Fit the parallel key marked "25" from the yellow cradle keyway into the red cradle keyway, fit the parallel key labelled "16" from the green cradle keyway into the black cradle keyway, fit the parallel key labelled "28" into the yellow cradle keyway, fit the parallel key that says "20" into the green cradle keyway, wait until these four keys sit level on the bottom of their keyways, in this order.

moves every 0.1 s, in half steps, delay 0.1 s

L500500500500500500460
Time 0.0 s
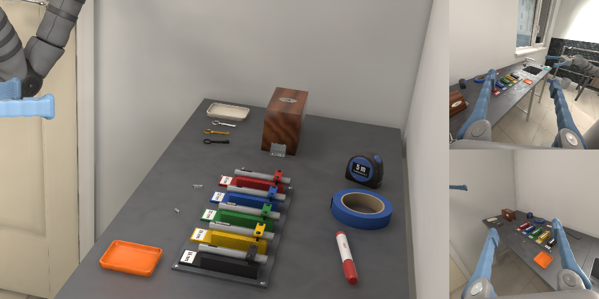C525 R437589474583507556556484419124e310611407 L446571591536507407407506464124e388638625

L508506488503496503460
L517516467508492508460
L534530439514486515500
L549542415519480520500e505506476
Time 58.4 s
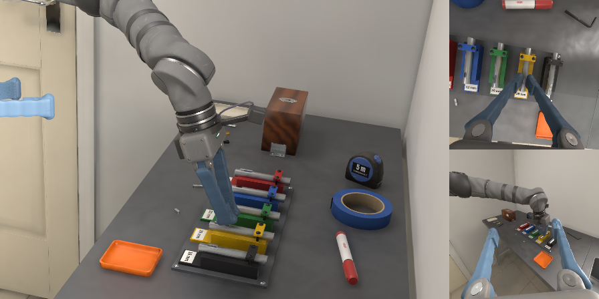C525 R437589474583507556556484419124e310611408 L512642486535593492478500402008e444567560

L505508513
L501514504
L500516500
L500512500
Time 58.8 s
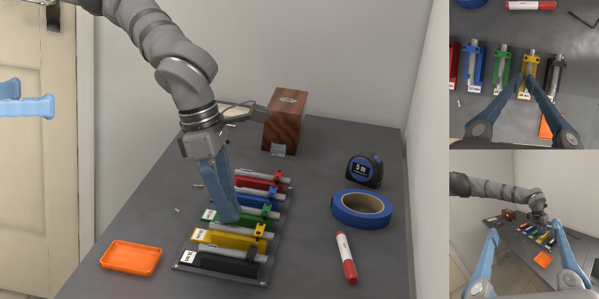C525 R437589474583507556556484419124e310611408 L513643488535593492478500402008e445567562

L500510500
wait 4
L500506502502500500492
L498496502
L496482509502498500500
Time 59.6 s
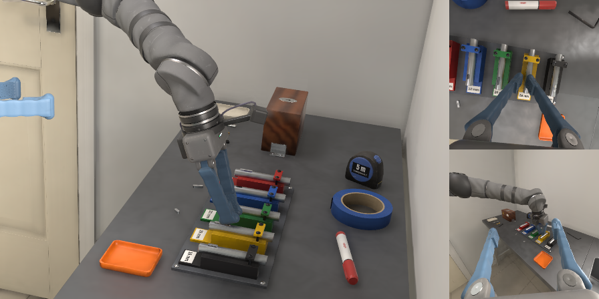C525 R437589474583507556556484419124e310611408 L513643488535593492478500403008e445567562

L485472526499492496500
L474464549498488492500
L458472577498482490500
L444482600498480492500
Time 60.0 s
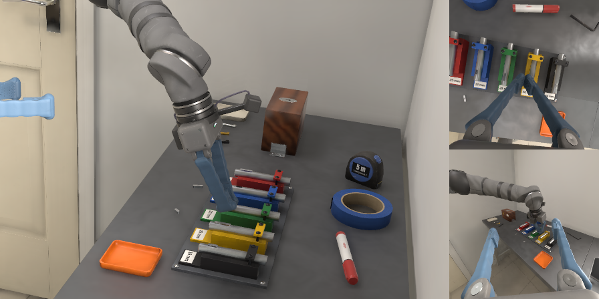C525 R437589474583507556556484419124e310611408 L511639493538592493482500402000e447564568

L437492614499478496500
L433498621500478498500
L433504623500478500500
L433510621500478500500
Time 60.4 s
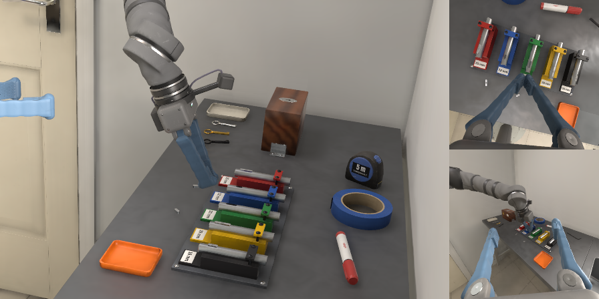C525 R437589474583507556556484419124e310611407 L502638510542591496493499400000e451559588

L435518615502480500500
L441528605502484500510
L450534589502486502507
L460534570
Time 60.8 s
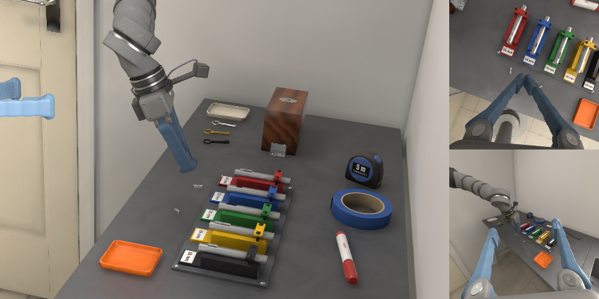C525 R437589474583507556556484419124e310611407 L493640527543590500502499400000e451558604

L475526546500494502500
hold
hold
hold
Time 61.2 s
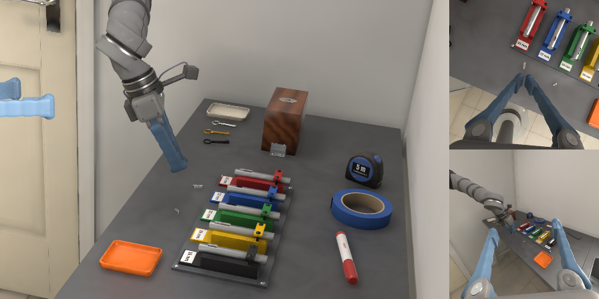C525 R437589474583507556556484419124e310611407 L489644534543590502506499400004e450559612

hold
hold
L500500500
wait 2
L515506501500500508500
L531514501499500515500
L552524503499502525500
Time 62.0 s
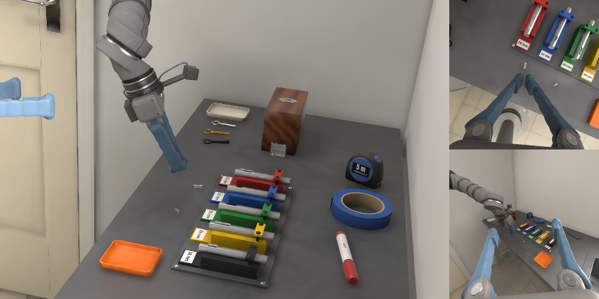C525 R437589474583507556556484419124e310611408 L489645535542591502506500400004e450560612

L562530505499504531500
L556534504498504529500
L546534502497502523500
L527532502
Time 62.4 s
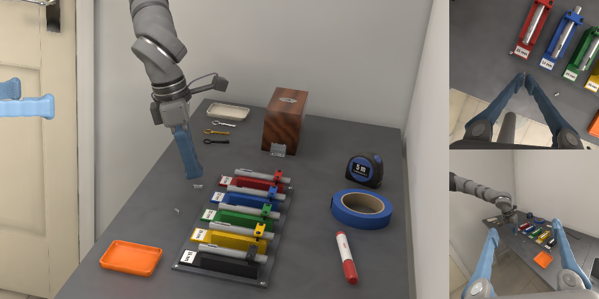C525 R437589474583507556556484419124e310611408 L497649535528596502505501400004e451563609

L515526501
L506520501
L500518502
L500518502
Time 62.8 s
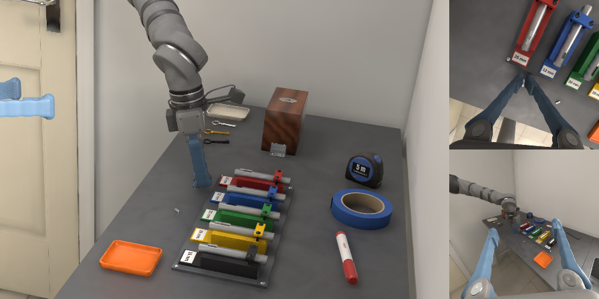C525 R437589474583507556556484419124e310611408 L501653535522597501504500400004e451566606

L498516502
L498516502
hold
hold
hold
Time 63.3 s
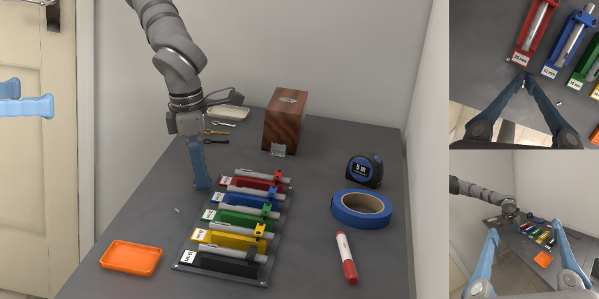C525 R437589474583507556556484419124e310611408 L501654535523597501504500400003e450567607

L498514502500500500497
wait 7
L500508500
L500502500
L500496500
L500488500
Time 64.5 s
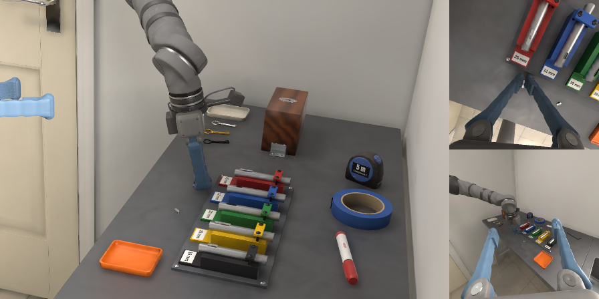C525 R437589474583507556556484419124e310611408 L501654535523597501504500400002e450567607

L502476498502502498500
L505462493501502496500
L506444482501504487500
L511432467500508482500
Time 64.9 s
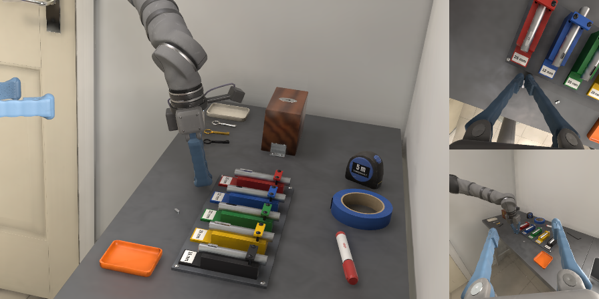C525 R437589474583507556556484419124e310611408 L501651535524597501504500400002e451565607

L520426442499516476500
L529434420499524476500
L539456399500530482500
L541482389500530492500
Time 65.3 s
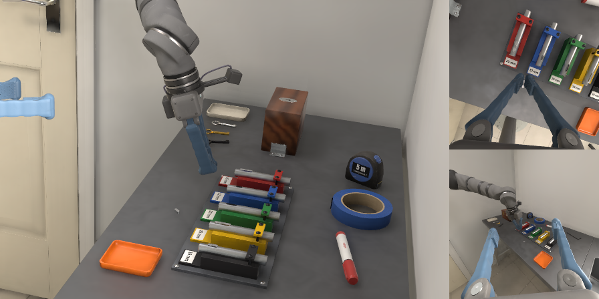C525 R437589474583507556556484419124e310611408 L504641528534594499497499400002e451559604

L542504392502526508500
L538518402502522520500
L530524422503516524500
L520522440503510524500
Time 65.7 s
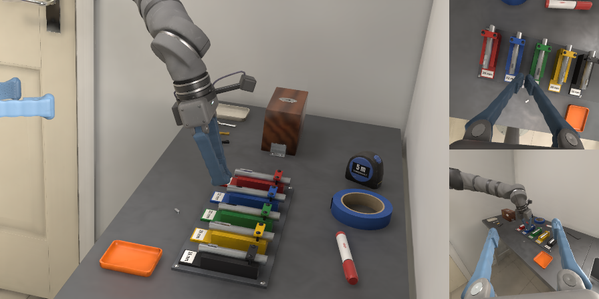C525 R437589474583507556556484419124e310611408 L510640512533594495482500402002e451561588

L513514464
hold
hold
hold
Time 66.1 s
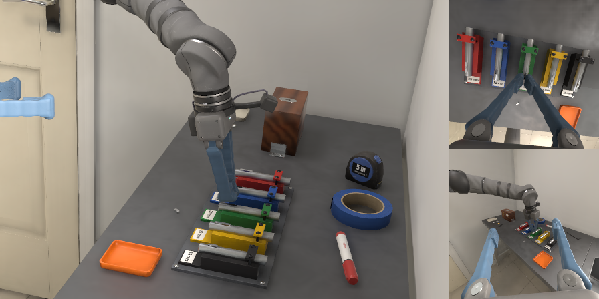C525 R437589474583507556556484419124e310611408 L512642504522597495478500402002e449564573

L500500498
hold
hold
L500506500
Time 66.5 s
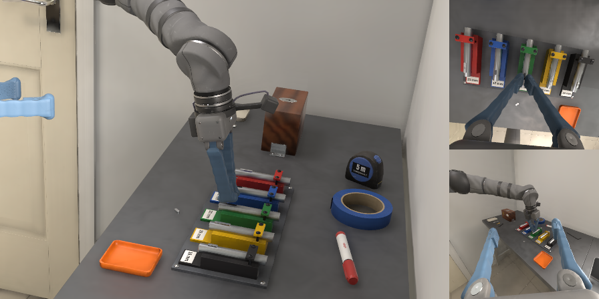C525 R437589474583507556556484419124e310611408 L512643504522597495478500402002e449564573

L500512500
L498516500
L498516500
L498516500
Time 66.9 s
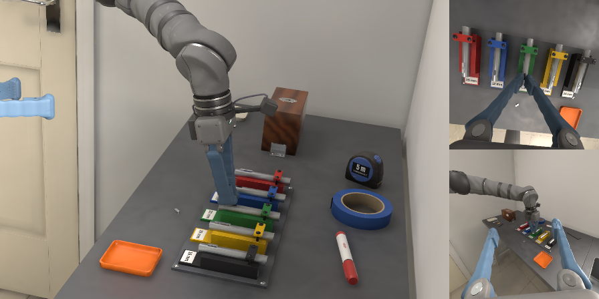C525 R437589474583507556556484419124e310611408 L512644504522597495478500402002e449564573

L498516502
L498520502
L498522502
L498520502
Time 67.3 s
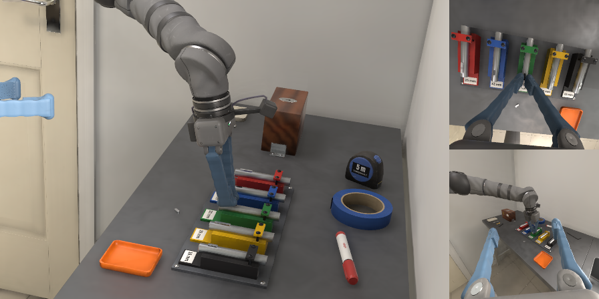C525 R437589474583507556556484419124e310611408 L512645504523597495478500402003e449565573

hold
L500514502
L502508500
L508508498
L514506497
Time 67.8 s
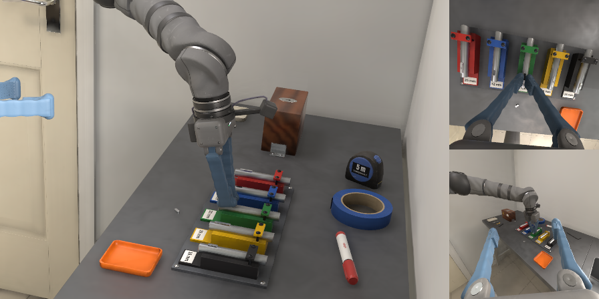C525 R437589474583507556556484419124e310611408 L512645504522597495478500402003e449565573

L521506495
L526506496500500498500
L526504496497500486500
L520504498494500475500
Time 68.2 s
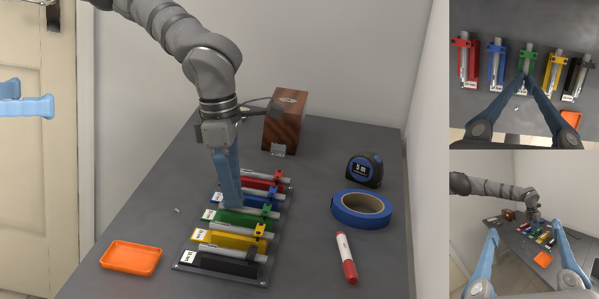C525 R437589474583507556556484419124e310611408 L515645503523597495478500402003e448566569

L512504497494500475500
L502504500
L496506501
L492506502
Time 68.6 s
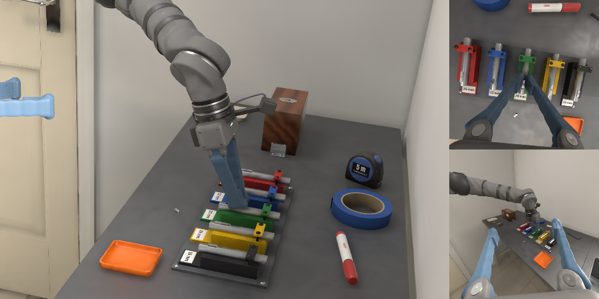C525 R437589474583507556556484419124e310611407 L517645503534594492478500402003e449566575

L488506503
L488506503
hold
hold
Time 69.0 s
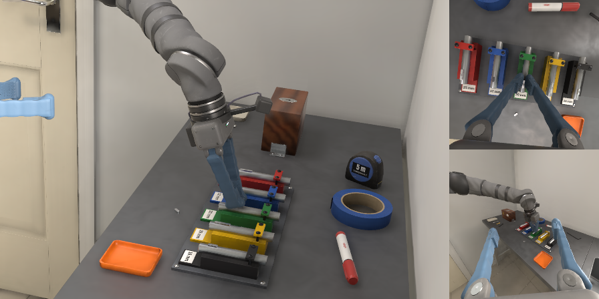C525 R437589474583507556556484419124e310611408 L516645503535593492478500402003e449565577

hold
hold
L500500500500500500500
hold
hold
hold
L500500500500500500503
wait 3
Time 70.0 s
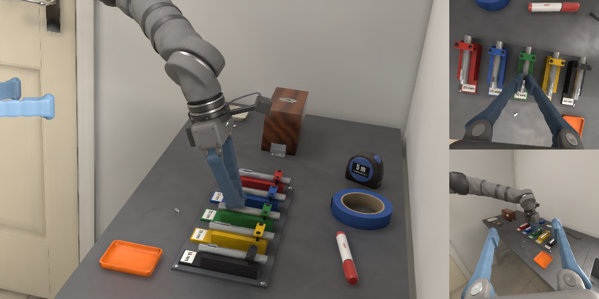C525 R437589474583507556556484419124e310611408 L516645503535593492478500402008e450565577

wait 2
L500488500
L500480502500500502500
L504478509
L508486517
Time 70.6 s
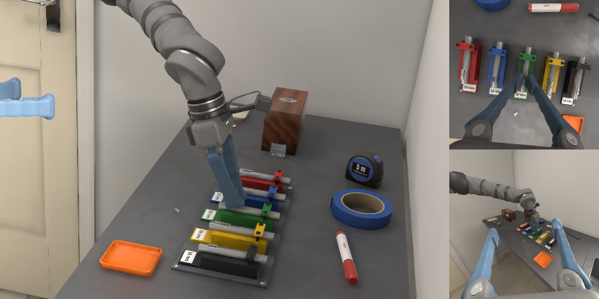C525 R437589474583507556556484419124e310611408 L516643503535593492478500402008e450565577

L510498518
L507508513
L503514505
L500516500
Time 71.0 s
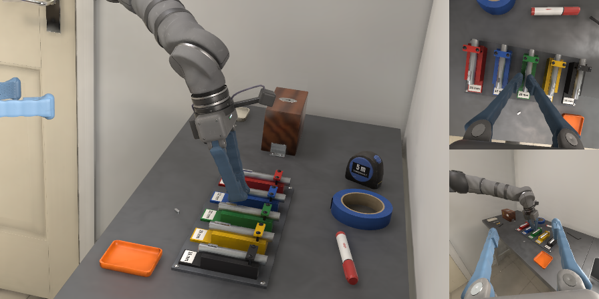C525 R437589474583507556556484419124e310611408 L517642505534594492478500402008e450564579

L500512500
hold
hold
L500490500
L496470501500500500540
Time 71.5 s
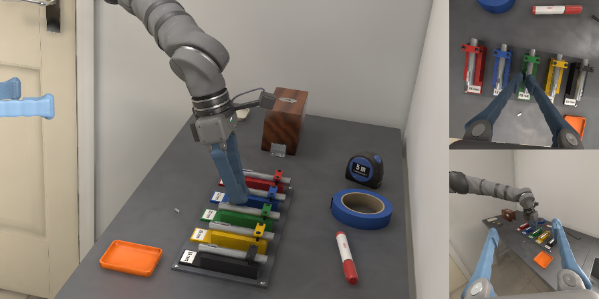C525 R437589474583507556556484419124e310611408 L517643506534594492478500402008e450565579

L491448504500500498540
L480430511499500496540
L464422520499500494540
L449416530498500492540
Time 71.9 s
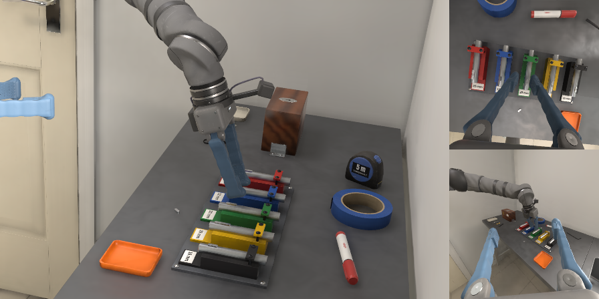C525 R437589474583507556556484419124e310611408 L516637506535593492478500402040e451561581

L438414534498500492540
L436416537500500492540
L444428533501500494529
L455442526
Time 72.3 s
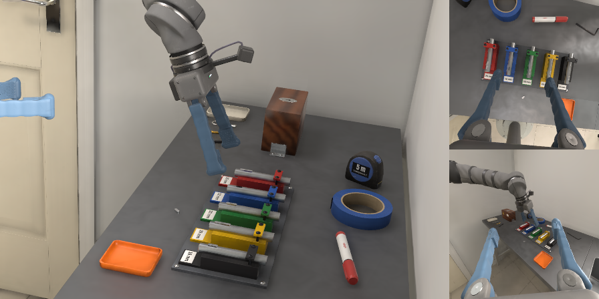C525 R437589474583507556556484419124e310611407 L508624511539591491478500402110e452551593

L471464519500500498500
hold
hold
hold
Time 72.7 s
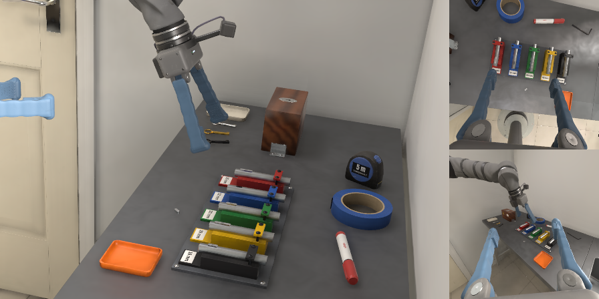C525 R437589474583507556556484419124e310611407 L502617514542590490478500402124e451545599

hold
hold
hold
hold
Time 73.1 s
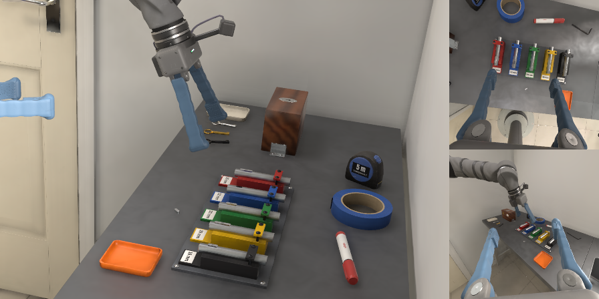C525 R437589474583507556556484419124e310611408 L502617514541591490478500402124e451545600

hold
hold
hold
hold
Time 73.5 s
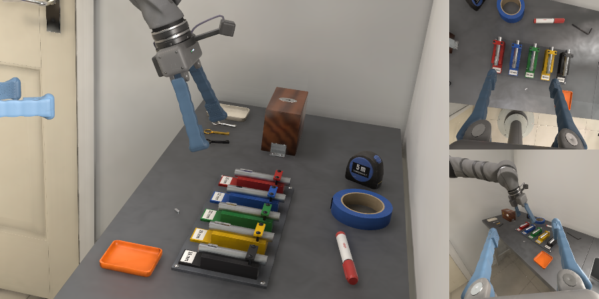C525 R437589474583507556556484419124e310611408 L502617514541591490478500402124e451545600

hold
hold
hold
hold
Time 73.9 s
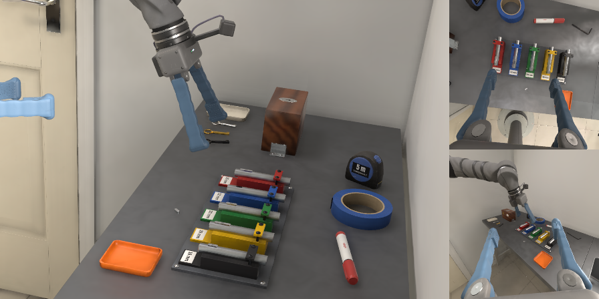C525 R437589474583507556556484419124e310611408 L502617514541591490478500402124e451545600

hold
hold
hold
hold
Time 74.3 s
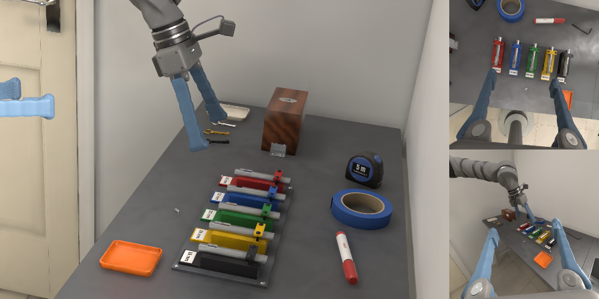C525 R437589474583507556556484419124e310611408 L502617514541591490478500402124e451545600

done
